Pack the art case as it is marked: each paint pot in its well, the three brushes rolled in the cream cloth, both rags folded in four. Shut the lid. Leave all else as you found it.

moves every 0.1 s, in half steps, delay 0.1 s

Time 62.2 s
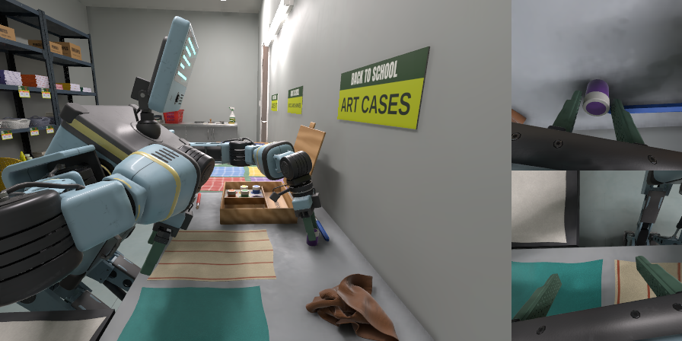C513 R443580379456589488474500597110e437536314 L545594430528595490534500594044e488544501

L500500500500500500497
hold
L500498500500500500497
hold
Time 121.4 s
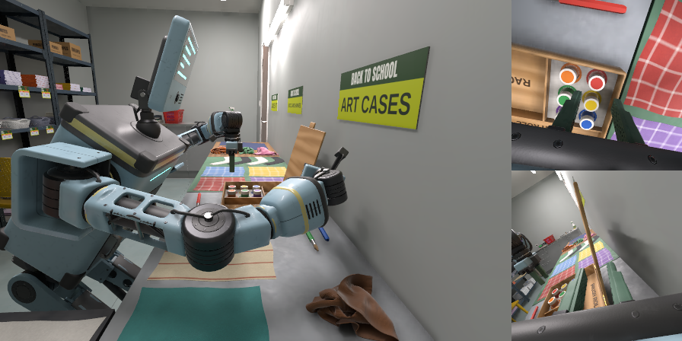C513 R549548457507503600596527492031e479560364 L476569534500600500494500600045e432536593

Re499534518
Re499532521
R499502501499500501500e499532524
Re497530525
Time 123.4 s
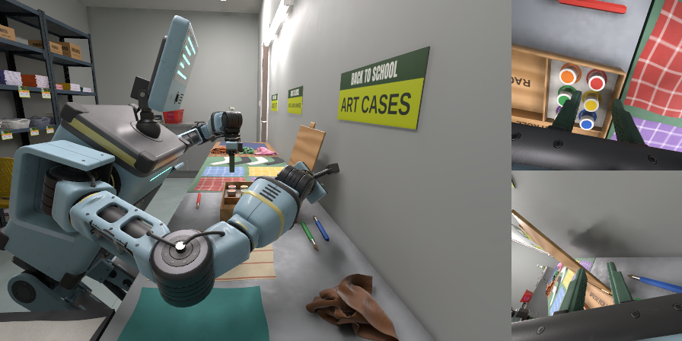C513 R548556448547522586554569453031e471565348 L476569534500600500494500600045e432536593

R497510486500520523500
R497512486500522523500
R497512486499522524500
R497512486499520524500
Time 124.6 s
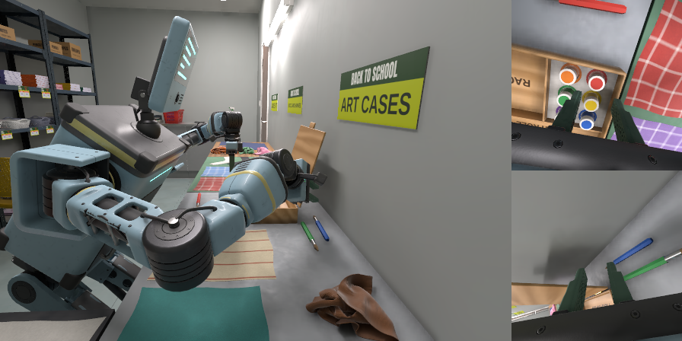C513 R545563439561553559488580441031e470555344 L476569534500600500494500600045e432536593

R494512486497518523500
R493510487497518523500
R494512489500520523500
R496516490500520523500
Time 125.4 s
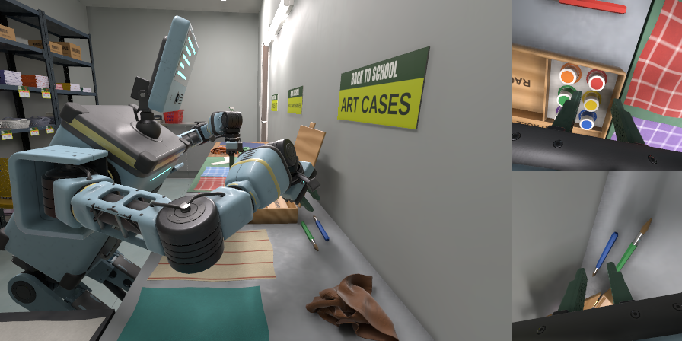C513 R543570435553574540445567450031e474551349 L476569534500600500494500600045e432536593

R501526507499520524500
R501526507497520523500
R501524507499520521500
R501524507500520523500
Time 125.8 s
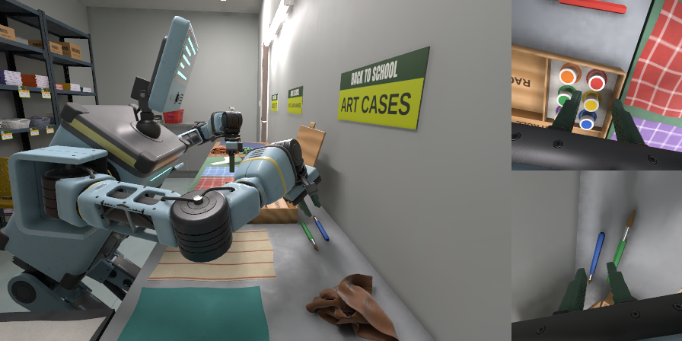C513 R544576437545583532427555460031e477550356 L476569534500600500494500600045e432536593

R501524507500520523500
R503524508499518521500
R503524508497518523500
R500522508499520524500
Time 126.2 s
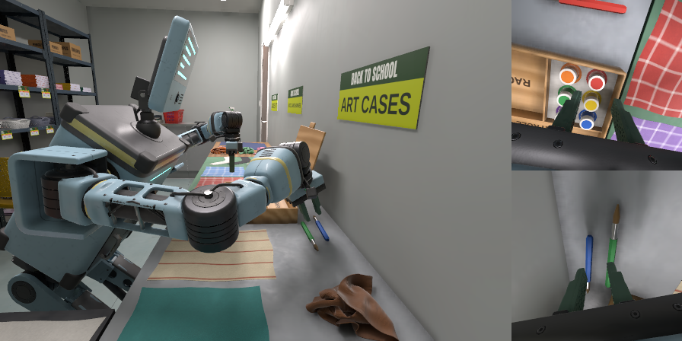C513 R544581438534590526413541471031e480550364 L476569534500600500494500600045e432536593

R500522508500520523500
R500524508499520521500
R500524508499520521500
R501520507499518521500
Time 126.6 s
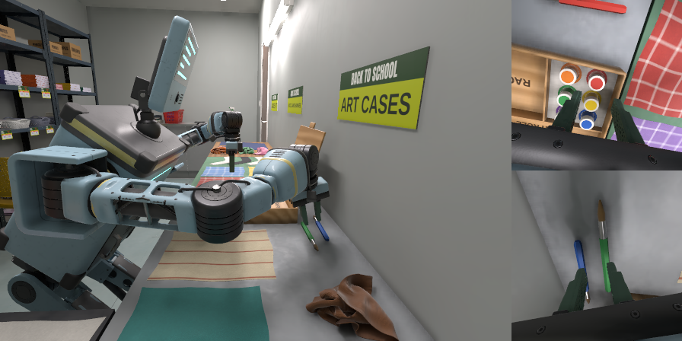C513 R544586440521596521404524485031e482550372 L476569534500600500494500600045e432536593

R501516504499514516500
R500510503499508510500
R500504503
R500500500500502500500
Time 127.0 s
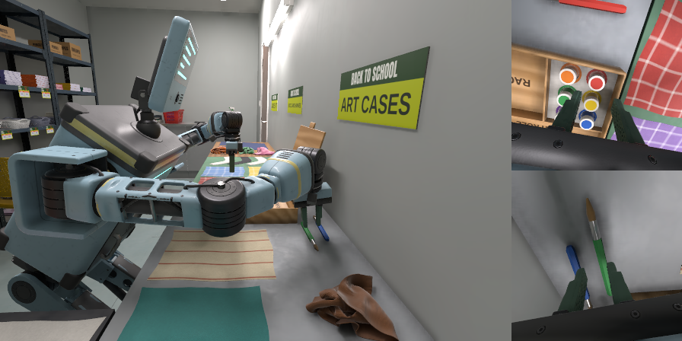C513 R545589441512598518401514493031e483550378 L476569534500600500494500600045e432536593

R500500500
R500502500500500500500
hold
R500506500
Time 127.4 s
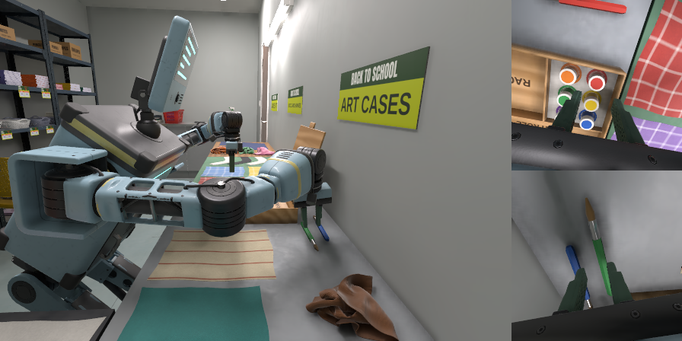C513 R545589441513598518401514494031e483550379 L476569534500600500494500600045e432536593

R497514500
R497522500
R497528500
R497528500
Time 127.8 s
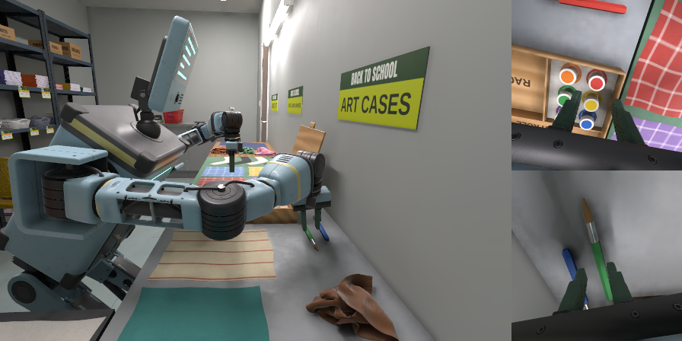C513 R544593442513598518401514494031e483552378 L476569534500600500494500600045e432536593

R499520499
R499510499
hold
hold
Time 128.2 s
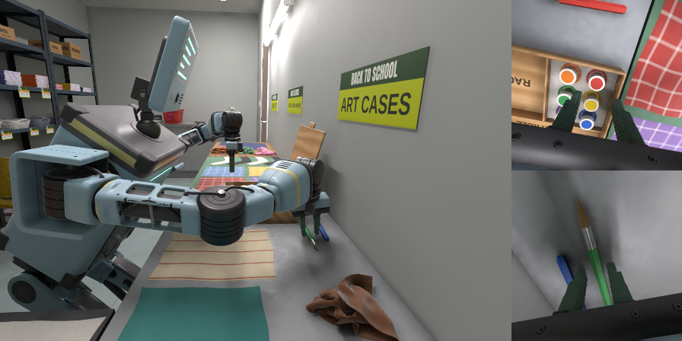C513 R544597441513598518401514494031e483554377 L476569534500600500494500600045e432536593

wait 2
R500502500
R500504500500498500500
R500506500
R500508500
R500508500
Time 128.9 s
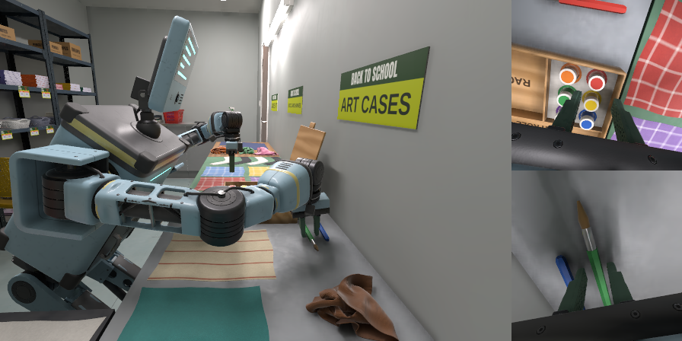C513 R544597441512598518401514493031e483555377 L476569534500600500494500600045e432536593

R500508500
R500500500
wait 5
R500500500500500500496
hold
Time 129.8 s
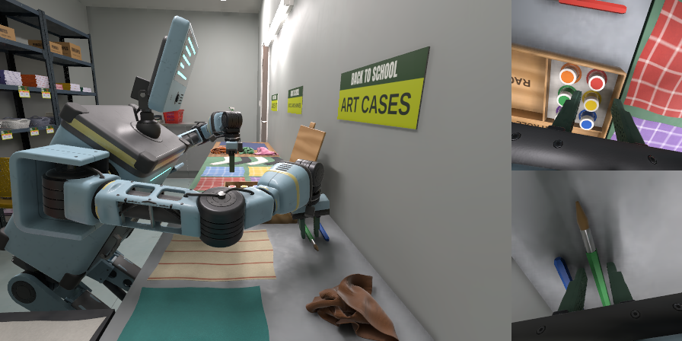C513 R544598441512598518401514493031e483555377 L476569534500600500494500600045e432536593

R501500501500500500496
R501500501500500500496
hold
R499500499500500500496
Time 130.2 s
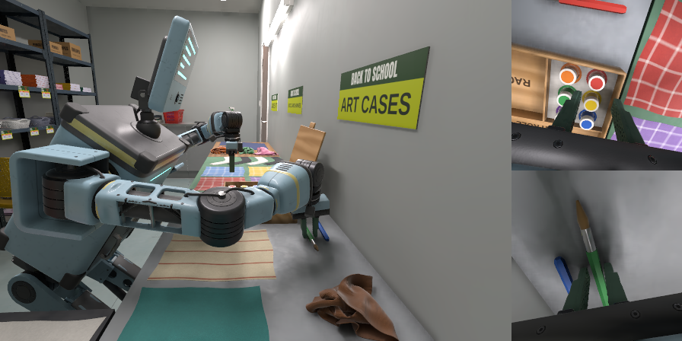C513 R544598442512598518401514493023e483555377 L476569534500600500494500600045e432536593

hold
R500500500500500500496
hold
R500500500500500500496
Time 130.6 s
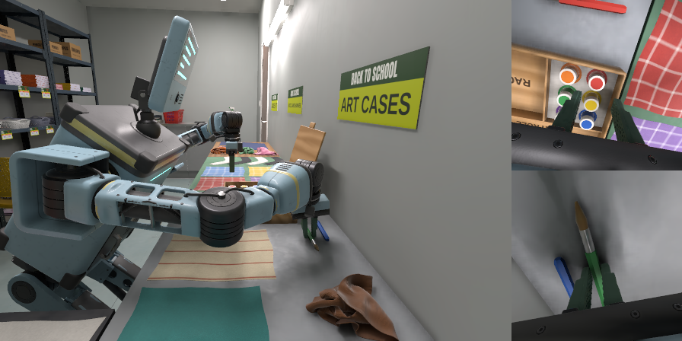C513 R544598441512598518401514493015e483555377 L476569534500600500494500600045e432536593

R500500500
R500500500500500500496
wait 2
R501490490
R500480480
R495468468500502500500
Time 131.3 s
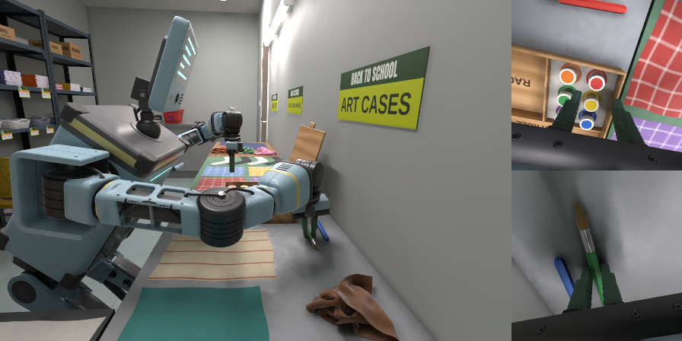C513 R544598441512598518401514493015e483555377 L476570534500600500494500600045e432536593

R487462459
R467468459
R446480467
R429490473
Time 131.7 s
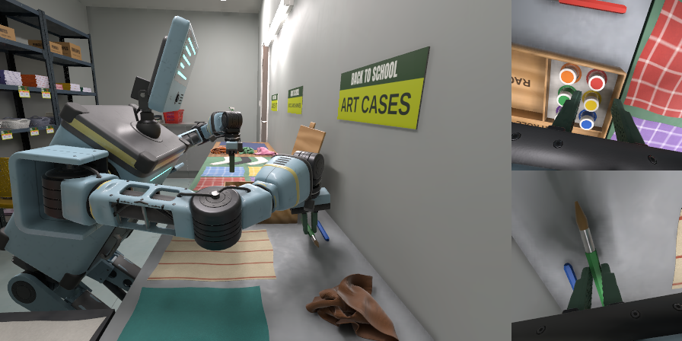C513 R540590433513598518401514494015e481552368 L476569534500600500494500600045e432536593

R421494478
R418498478
R418500478
R416498480
